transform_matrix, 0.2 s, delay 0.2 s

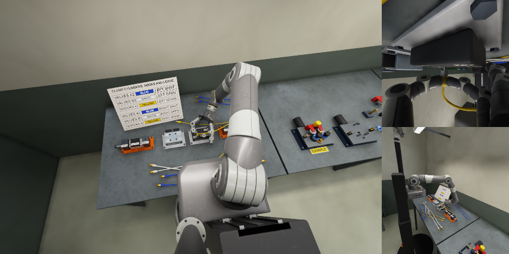R 420 48 68, -73 54 -41, -61 -80 2, 5, tips 0 -17 160, 30 94 177, 0 11 161, -30 94 176. Base. Head -7 62. Camera 2 150 978, 47 -6 -88, -13 -99 0
matrix: 0.319 -0.606 -0.729 0.420 -0.266 -0.795 0.545 0.048 -0.910 0.020 -0.415 0.068; gripper: 0.005; thumb: 0.000 -0.017 0.160; index: 0.030 0.094 0.177; middle: 0.000 0.011 0.161; ring: -0.030 0.094 0.176
base: 0.000 0.000 0.000
head: -0.127 1.082

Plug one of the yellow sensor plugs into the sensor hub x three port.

matrix: 0.333 -0.605 -0.723 0.424 -0.278 -0.796 0.538 0.043 -0.901 0.022 -0.433 0.065; gripper: 0.000; thumb: 0.000 -0.003 0.150; middle: 0.000 -0.011 0.146
base: 0.000 0.000 -0.001
head: -0.130 1.081
